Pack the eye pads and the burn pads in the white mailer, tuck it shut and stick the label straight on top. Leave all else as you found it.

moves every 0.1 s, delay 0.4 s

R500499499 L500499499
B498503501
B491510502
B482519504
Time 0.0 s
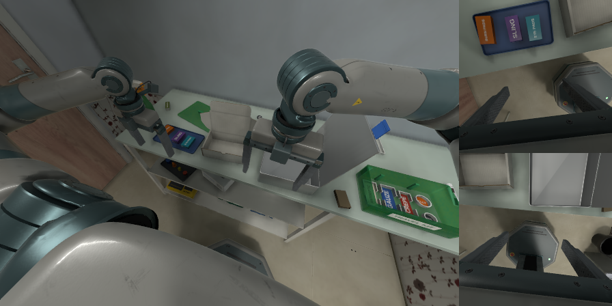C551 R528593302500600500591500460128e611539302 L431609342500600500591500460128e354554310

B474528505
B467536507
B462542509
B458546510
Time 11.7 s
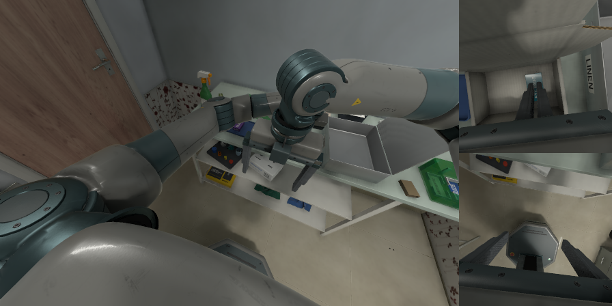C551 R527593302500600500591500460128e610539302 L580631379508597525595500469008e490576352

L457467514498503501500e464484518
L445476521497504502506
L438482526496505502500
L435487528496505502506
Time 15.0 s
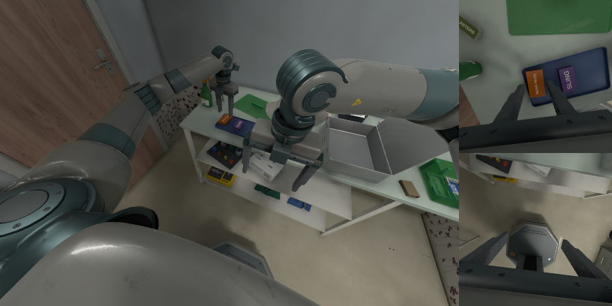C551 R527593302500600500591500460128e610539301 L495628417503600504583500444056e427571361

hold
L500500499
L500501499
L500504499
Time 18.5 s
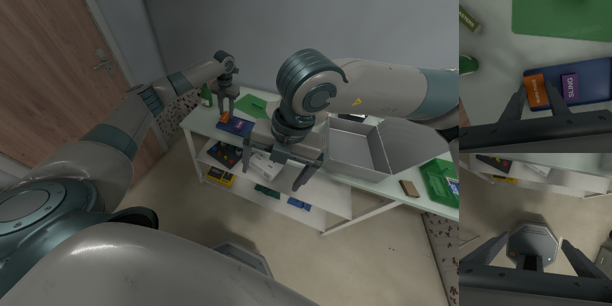C551 R527593302500600500591500460128e610539301 L495628417502600504589500455045e428571361

hold
L503494496501500500500
L508489493501499500500
L520484483502499500500
L533481474502498499500
L545480465503498499500
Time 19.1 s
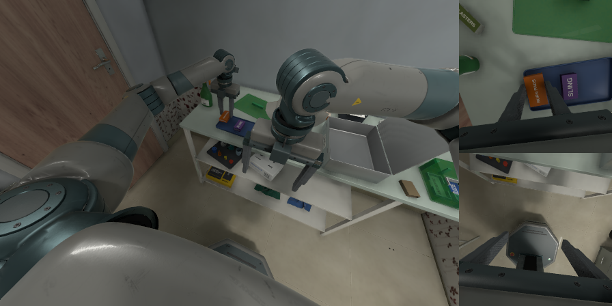C551 R527593302500600500591500460128e610539301 L496628417502600504589500455045e429571361

L552480460503497499500
L556480457504497498500e530498504
L557480456504497498500
L558480457504496498500
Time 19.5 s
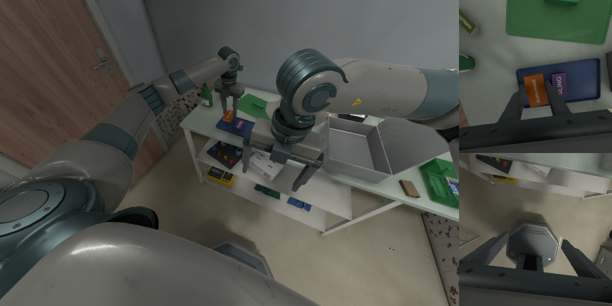C551 R527593302500600500591500460128e610539301 L504623411503600507590500456045e431571361

L560480459504496497500
L561480461505496497500e544485503
L562481463506495497500e547481502
L564483465507495497500e551481500
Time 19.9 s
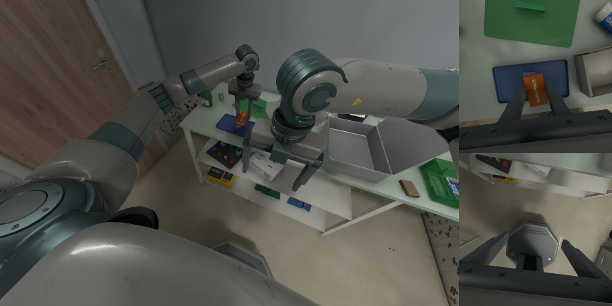C551 R527593302500600500591500460128e610539302 L521617398504599511591501459045e441570363

L564486469507495497500e555489496
L561495478506495497500
L555507487505496497500
L541524501
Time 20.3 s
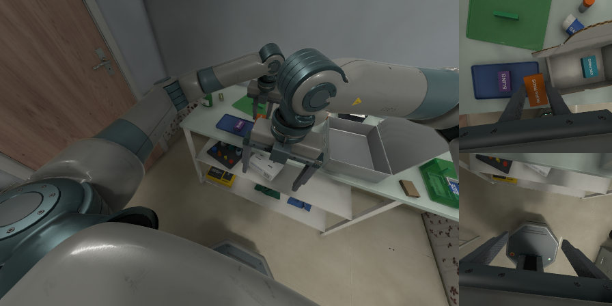C551 R527593302500600500591500460128e610539302 L543611386506598519594501465045e455565363

L528538511
L515546513
L507547510501500499500
L502541506
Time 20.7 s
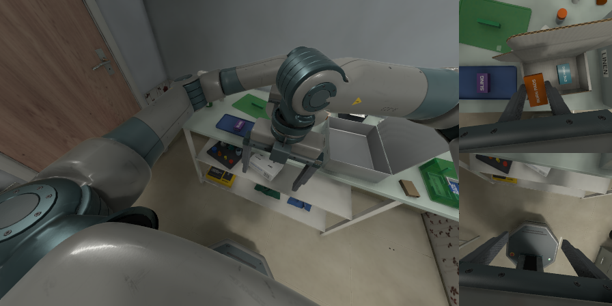C551 R527593302500600500591500460128e610539302 L558612382508597523595500469045e470565361

L500533502
L499523500
L500515499501500500510e500506498
hold
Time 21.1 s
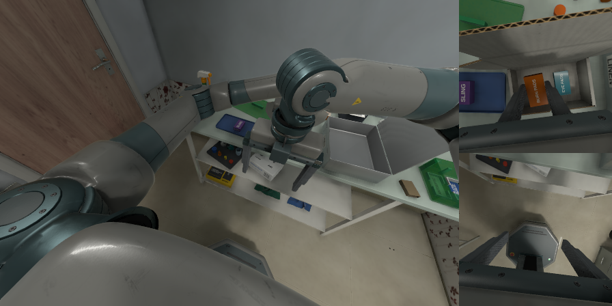C551 R527593302500600500591500460128e610539302 L562627386508597524595500469045e473573359

hold
hold
hold
hold
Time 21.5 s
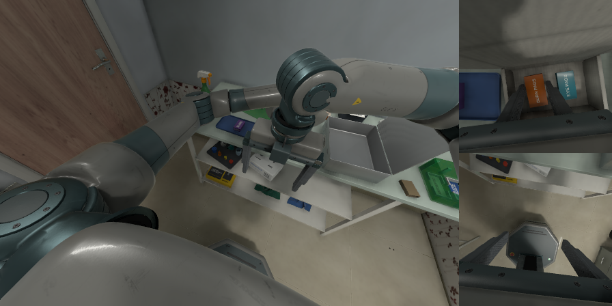C551 R527593302500600500591500460128e610539302 L562633386508596525595500469055e473576358

R504499505500503500492 L499494499500500500497
R510499512500506500484 L499486499
R520499522500511501500 L499471497
R529499531500515501492 L498457495500501500500
R537499536500519501500 L494447495499505501500
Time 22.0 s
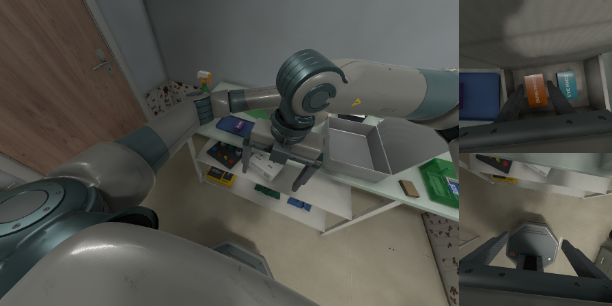C551 R528593303500600500591500458112e610539302 L562633386508596525595500469055e473576358

R542499538500520501493 L490443496499509501495
R545499538500521501500 L485447500499516502500
R547499537500521501492 L482452503499521503500
R548499536500521501500 L481458506499524503500e482471508
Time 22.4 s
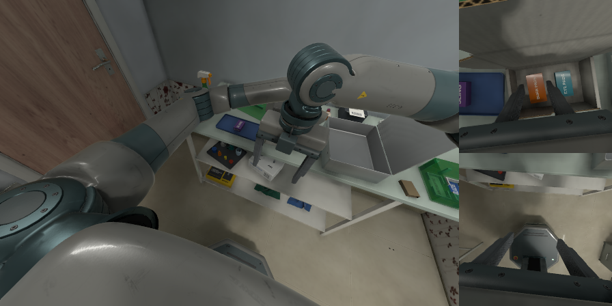C551 R535593311499600500585501447104e617541297 L561623385509596525595500468052e472571360

R550499535500521501492 L481463508498525503495e482476506
R550498534500521501500 L482468509498526503500e483478505
R551498533500521501492 L483471511498526503500
R551498533500521501500 L484476511498527503500
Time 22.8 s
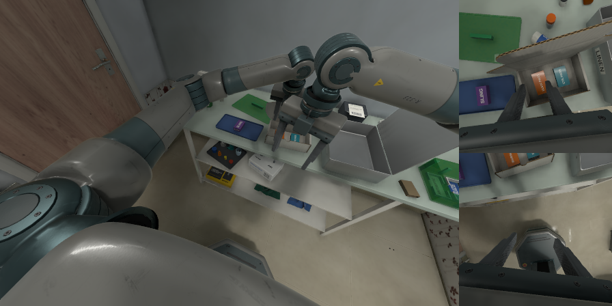C551 R551593324497600499568501427081e627542290 L556606386511597522585502447042e467562362

R551498533500522501492 L485478513499526503495
R550498534500522500500 L486482513499526503500
R548498534500521500492 L488484513499526503500
R546498535500521500500 L489487514499526503500
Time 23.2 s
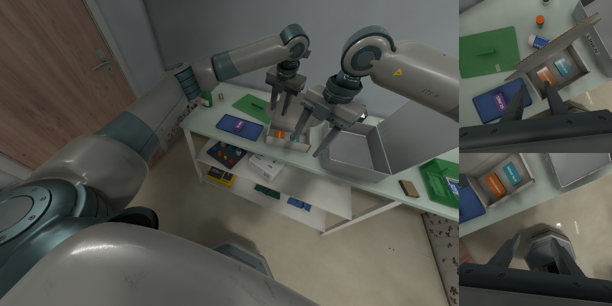C551 R565593334495600499553502415073e633544284 L551598389513598517569503428042e462555364

R544498536500521501493 L490489514499527503495
R541498538500521501500 L492492514499527503500
R538498540500521501492 L493493514499526503500
R535498542500521501500 L495494513499526503500
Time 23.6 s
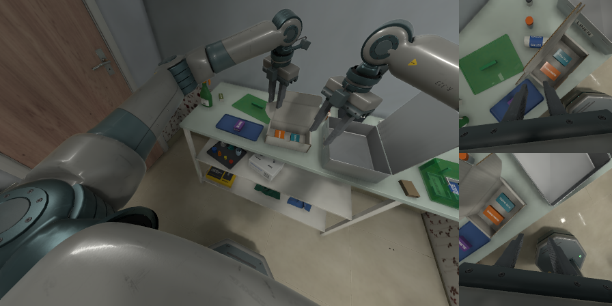C551 R580592344494600499531501405057e636544281 L547593394514598511546504411037e460552364

R532498544500522500492 L496495513499526503496
R527497546500522500500 L499497512499526503500
R522497549501521500494 L501498511499526503500
R517497552501521500500 L502499510499526503500
